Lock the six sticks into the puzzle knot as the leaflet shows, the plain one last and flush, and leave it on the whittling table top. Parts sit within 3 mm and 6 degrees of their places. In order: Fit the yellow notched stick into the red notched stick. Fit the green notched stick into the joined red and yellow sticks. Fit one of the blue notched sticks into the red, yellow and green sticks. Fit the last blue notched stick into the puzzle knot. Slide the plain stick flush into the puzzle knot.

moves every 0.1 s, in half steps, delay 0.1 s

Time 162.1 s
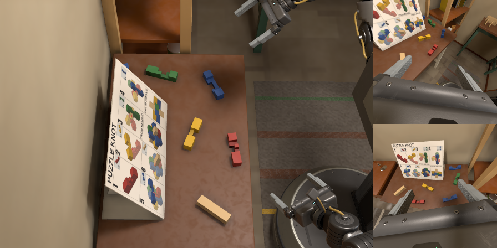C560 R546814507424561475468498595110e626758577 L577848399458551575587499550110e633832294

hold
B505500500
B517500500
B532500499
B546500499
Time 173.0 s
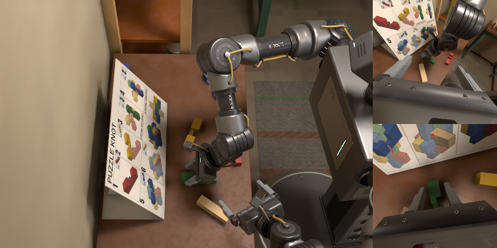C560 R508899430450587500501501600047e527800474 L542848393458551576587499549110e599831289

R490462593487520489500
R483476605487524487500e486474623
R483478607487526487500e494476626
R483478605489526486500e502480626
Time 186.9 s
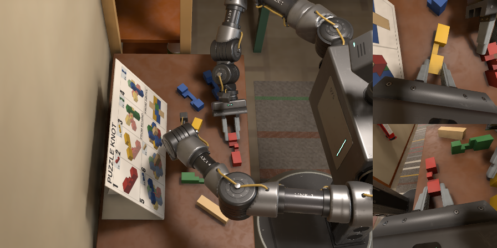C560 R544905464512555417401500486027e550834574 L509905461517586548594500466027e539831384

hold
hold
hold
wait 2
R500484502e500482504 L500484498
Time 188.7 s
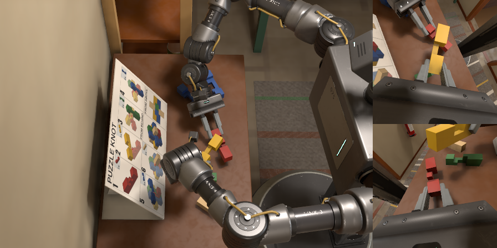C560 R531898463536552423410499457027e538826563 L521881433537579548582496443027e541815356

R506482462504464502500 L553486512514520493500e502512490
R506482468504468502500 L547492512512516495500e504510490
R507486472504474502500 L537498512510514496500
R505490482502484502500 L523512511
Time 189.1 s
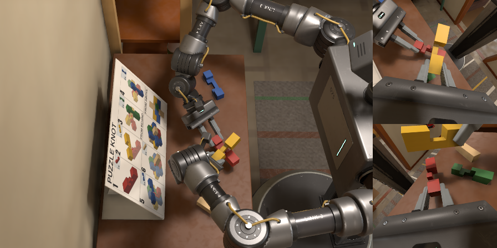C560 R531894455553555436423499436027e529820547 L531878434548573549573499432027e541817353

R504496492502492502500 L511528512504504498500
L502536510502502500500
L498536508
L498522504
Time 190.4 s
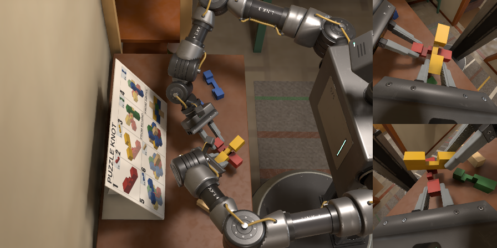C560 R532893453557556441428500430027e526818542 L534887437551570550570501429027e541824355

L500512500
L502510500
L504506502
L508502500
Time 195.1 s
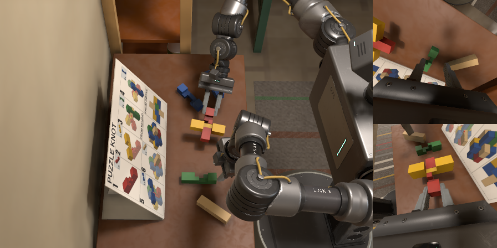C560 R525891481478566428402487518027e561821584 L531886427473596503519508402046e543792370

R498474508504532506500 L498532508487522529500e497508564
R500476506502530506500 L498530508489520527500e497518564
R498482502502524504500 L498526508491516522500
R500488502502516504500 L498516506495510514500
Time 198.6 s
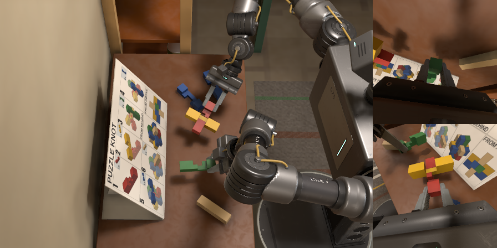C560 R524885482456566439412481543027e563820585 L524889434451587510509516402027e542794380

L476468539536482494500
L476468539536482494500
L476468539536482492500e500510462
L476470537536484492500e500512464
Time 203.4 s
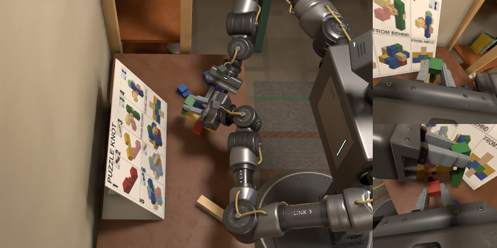C560 R524885482456566439412481543027e563820585 L506872480419532548546486587027e546858376

L502490496
L502490494
L506494494498504500500
L510498494498508500500
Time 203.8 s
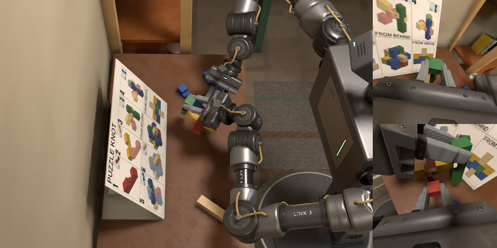C560 R524885482456566439412481543027e563820585 L506870479418532547546487588027e546860376

L512502493500510502500
L512502495500510502500
L512500495498510502500
L512502495498510502500
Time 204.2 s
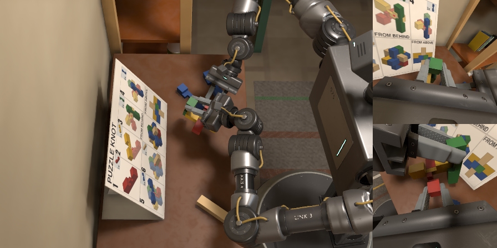C560 R524885482456566439412481543027e563820585 L508870478421532552551488585027e547861373

L510502496500510502500
L510502496500512502500
L512504493498512502500
L512502493498514504500
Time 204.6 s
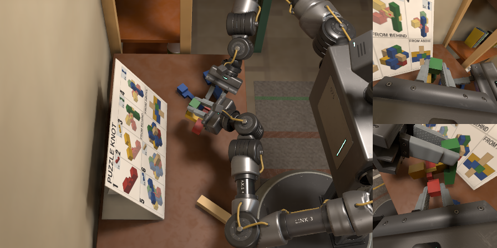C560 R524885482456566439412481543027e563820585 L510870477425532557557489581027e547861369

L512502495498510502500
L512502495
L512502495500502500500
L512504495
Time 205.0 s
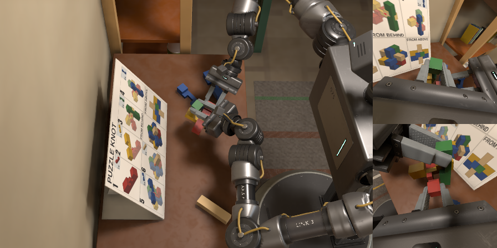C560 R524885482456566439412481543027e563820585 L513871476428531562563491577027e548861365

L510502496
L508500498
L504500502
L504500504
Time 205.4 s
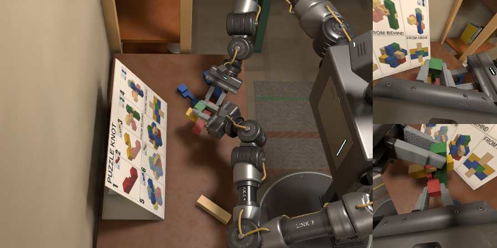C560 R524885482456566439412481543027e563820585 L515871476428531562563491577027e548861364

L504498504502496500500
L504498500502486498500
L504500498504478494500
L504500496506474492500
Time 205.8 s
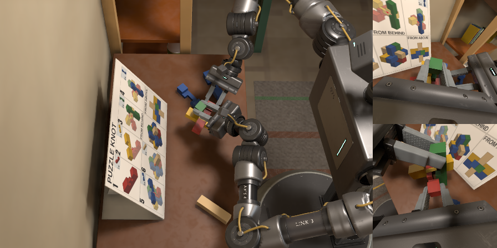C560 R524885483456566439412481543027e563820586 L515871476426531559560491580027e548861366

L504502494506474494500
L508502492
L510504492
L508504492
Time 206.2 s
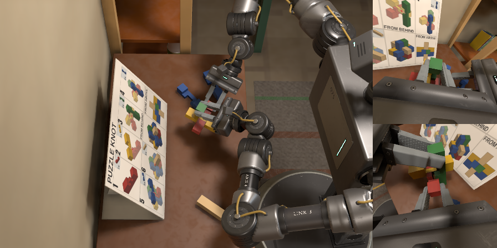C560 R524885483456566439412481543027e563820586 L515872475418532548546487588027e544854373

hold
hold
hold
L502500498
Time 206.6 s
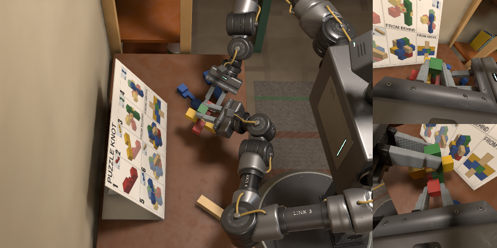C560 R524885482456566439412481543027e563820585 L516872474418532548546487588027e544853372

L502500498500500500515
L502500498498500500513
hold
hold
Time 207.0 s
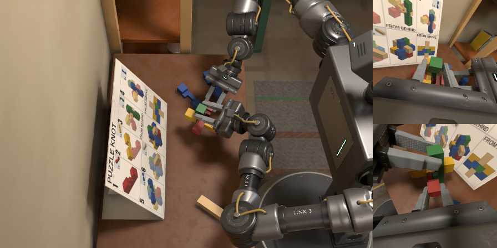C560 R524885482456566439412481543027e563820585 L516872473418532548546487588042e544853372

hold
hold
L516492489502500500506
L531486477
L546478452500502500500
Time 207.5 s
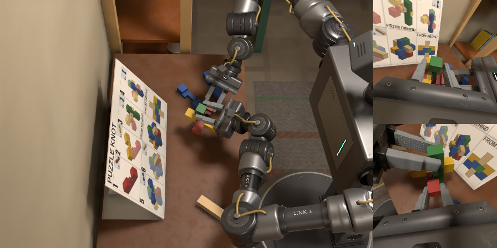C560 R524885482456566439412481543027e563820585 L517872473418533548546487588040e544852372

R500500498 L553474435498506500500
R500500494500498500500 L549472444498516504500
R498500490500496500500 L545474470500526504500e489378469
R498500492 L542480506502528502500e506492462
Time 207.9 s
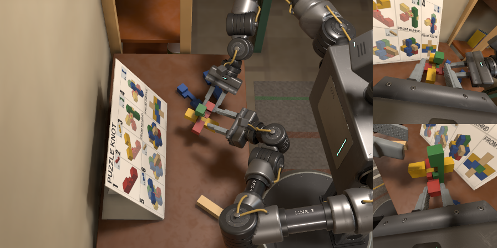C560 R524885482456566439412481543027e563820585 L527867462421532552551488585046e540835364

R498500494500498500500 L533488514502520500500e536648446
R498500494500498500500 L505498486498508502500e563718441
R498498492 L491498468e554640453
R500498494500498500500 L495494476498504504500e526546461
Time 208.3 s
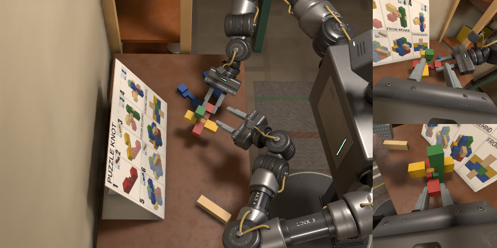C560 R523885481458566438411481541027e561820584 L533864462428531563562488577046e546851355

R500498498 L502488494500508504500e503494480
R500500498498498500500 L506494498500510502500e499486484
R498500496 L508498498498510502500
R498498492500498500500 L512496493498510502500
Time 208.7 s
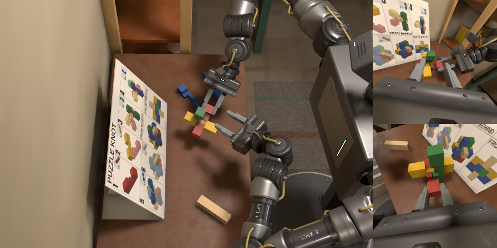C560 R523885480459566437410482540027e560819583 L533862459430529566566490575046e549857350

R495498484500492500500e481488487 L524486491498520504500
R493500474500488498500e475486481 L536480490498532506500
R488502463500484498500 L540478492498538508500
R486502455500480498500 L540482492498538508500
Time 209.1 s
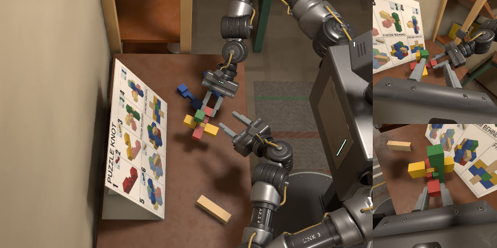C560 R522885477462566435408482535027e557818581 L537860458439528574576493565046e549851343

R486500451500478498500 L536486496496534508500
R486500451498478498500 L530492503496530506500
R486500451498480498500 L524496509496526506500
R486500453500480498500 L519502511496522504500
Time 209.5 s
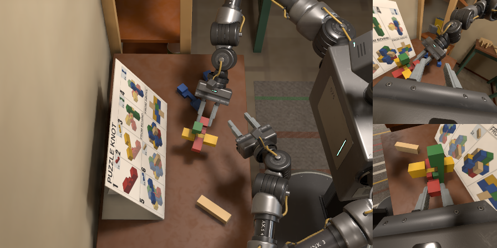C560 R519886467473567431404484521027e548817573 L545857457457527586589498545046e552847335

R486498451500478498500 L517508515496518504500
R488500451500478496500e462488454 L513512519496514504500
R488500451498478496500 L509518526494512502500
R486498451498478498500 L503522530494508500500
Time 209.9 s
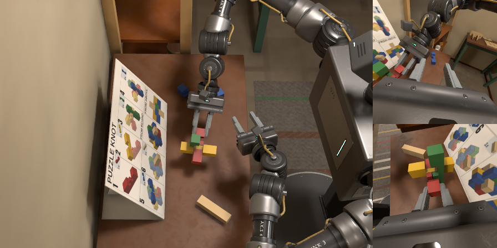C560 R516886457486567428401486506027e540816564 L548859460468528590594502533046e552847335

R488498451500478498500 L502528534494506500500
R488496451500480498500 L498534538494504500500
R488496449500480498500 L494540544492500498500
R488498449498480498500 L488546553492498498500
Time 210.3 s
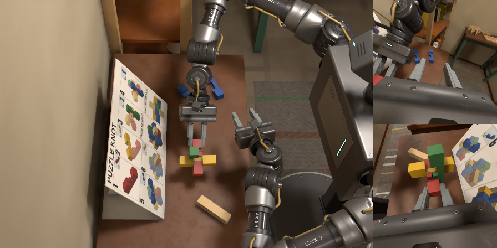C560 R514886447499567426401488491027e533815554 L548864467472532591596504528046e550850342

R490498452498480498500 L483554563492494496500
R490498454500480498500 L479564571492492494500
R490496460500482498500 L475570575490488494500e492532588
R492496464500484498500 L474576577490486492500
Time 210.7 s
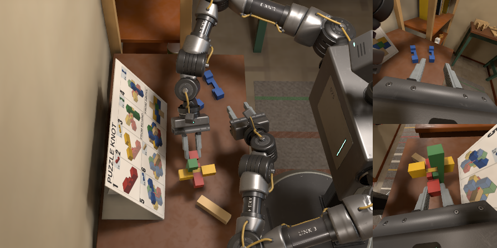C560 R511886437510567427403490477027e527814542 L545875480470538588595503531046e547856356

R495498474498488498500 L472574577490484492500
R497498480498492498500 L472572577492484492500
R497498488500496500500 L477556561494486494500
R498498492500498500500 L484540543494490496500
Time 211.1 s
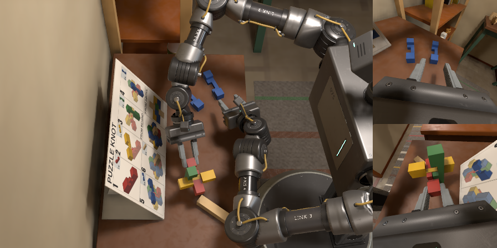C560 R510886431518567428406491468027e524815535 L539890496464545582592501540046e548863375

R500498494500498500500 L491520520
Re500492494
hold
hold
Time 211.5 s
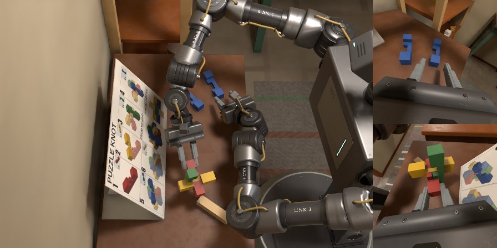C560 R509885430519567428406491466027e523814533 L537896502461548579590500544046e549866382

hold
hold
hold
L498510506
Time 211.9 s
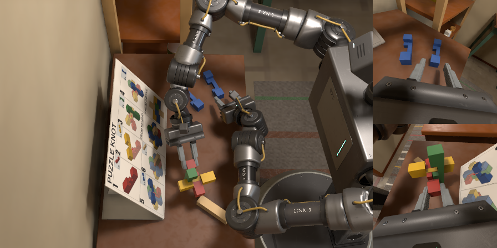C560 R510885430519567428406491466027e524813533 L537896501461548579590500544046e549866382

L497522512
L495532518
L493534520
L493532520502498500500
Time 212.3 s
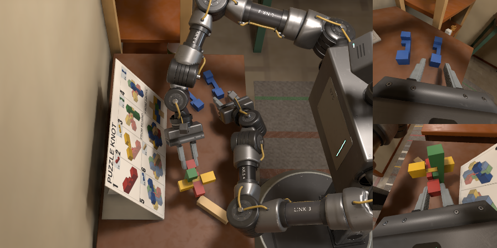C560 R510885430519567428406491466027e524813533 L536901504461548579590500544046e550868384

L493524514
L496516506500500500500
hold
hold
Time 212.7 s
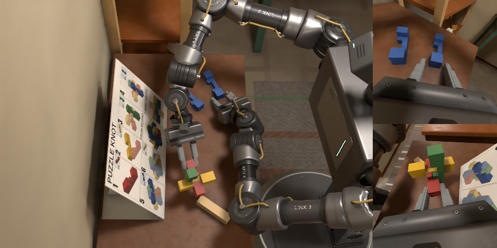C560 R510885430519567428406491466027e524813533 L535905507461548579590500544046e552870387

L500498500500500500460
L500498500500500500460
L500500500500500500460
L502500500500500500467
hold
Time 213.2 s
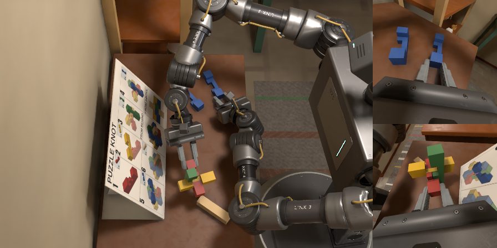C560 R510885430519567428406491466027e524813533 L535905507461548579590500544027e552870387

hold
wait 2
L502482498
L506462492502498498500
L513446471508494494500
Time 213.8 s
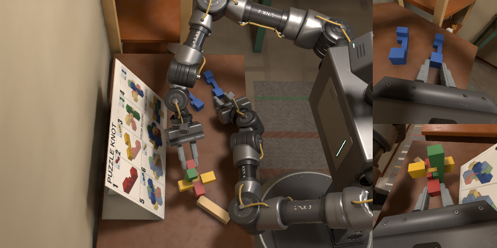C560 R510885430519567428406491466027e524813533 L535904506461548579590500544026e551870386

L522446447513490487500
L527468427517486479500
L532492416523484475500
L532506414525482471500
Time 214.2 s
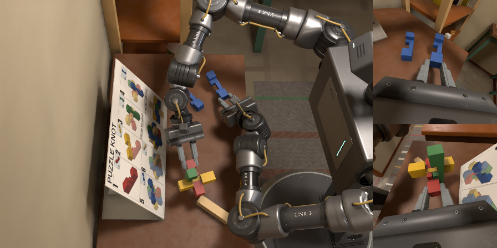C560 R510885430519567428406491466027e524813533 L539895497460545580586489550026e551870377

L530506415523484471500
L528504417521486469500
L528502417520488467500
L524498419516490465500
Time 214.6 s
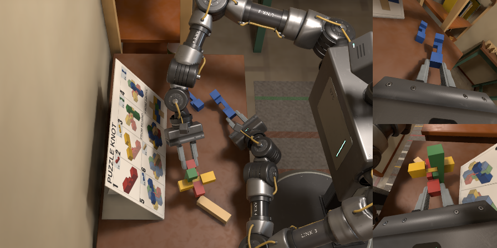C560 R510885430519567428406491466027e524813533 L545895480460541582575464555026e560879358

L520496419514490461500
L515492425508492462500e494446424
L511490429504494460500
L503484436500496460500
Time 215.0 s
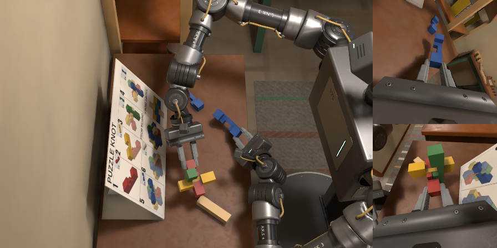C560 R510885429519567428406491466027e524813533 L549895463465543583558440555026e563876341

L499482440496496460500
L495478446492498460500
L492474450488498461500
L486472455486498461500
